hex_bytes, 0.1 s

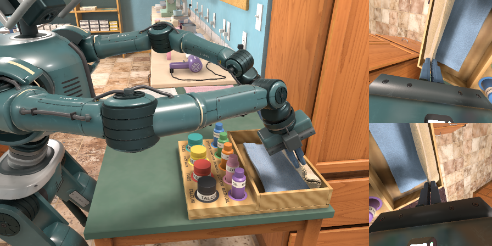R 266 411 599, 47 88 10, 88 -47 7, 5. L 249 411 807, 48 88 -5, -87 47 -11, 5. Base. Camera 522, -1 45 89, 100 2 0

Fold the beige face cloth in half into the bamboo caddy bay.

80A7BA8108477F5802F4E7FA8428177B88067E5F4D800800800
